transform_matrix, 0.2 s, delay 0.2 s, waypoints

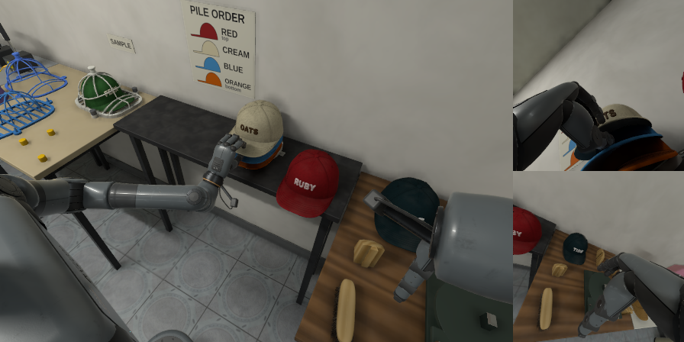R 455 -376 284, 0 1 -100, 97 -25 0, 96, tips 17 -13 122, 29 106 123, 6 107 125, -18 107 121. L 657 168 107, 98 19 -11, -12 1 -99, 17, tips 20 -10 124, 23 -42 114, 6 -45 114, -13 -45 110. Base. Camera 156 -299 656, 55 45 -70, 64 -77 1
right matrix: 0.251 0.968 -0.002 0.455 0.968 -0.251 0.007 -0.376 0.006 -0.003 -1.000 0.284; gripper: 0.096; thumb: 0.017 -0.013 0.122; index: 0.029 0.106 0.123; middle: 0.006 0.107 0.125; ring: -0.018 0.107 0.121
left matrix: 0.184 -0.117 0.976 0.657 -0.982 0.007 0.186 0.168 -0.028 -0.993 -0.114 0.107; gripper: 0.017; thumb: 0.020 -0.010 0.124; index: 0.023 -0.042 0.114; middle: 0.006 -0.045 0.114; ring: -0.013 -0.045 0.110
base: 0.000 0.000 0.000

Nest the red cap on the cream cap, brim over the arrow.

right matrix: 0.251 0.968 -0.002 0.455 0.968 -0.251 0.007 -0.377 0.006 -0.003 -1.000 0.284
left matrix: 0.184 -0.118 0.976 0.658 -0.982 0.007 0.186 0.168 -0.029 -0.993 -0.114 0.107; gripper: 0.009; thumb: 0.017 -0.020 0.124; index: 0.023 -0.046 0.119; middle: 0.006 -0.047 0.117; ring: -0.013 -0.046 0.114
base: 0.000 0.000 -0.001
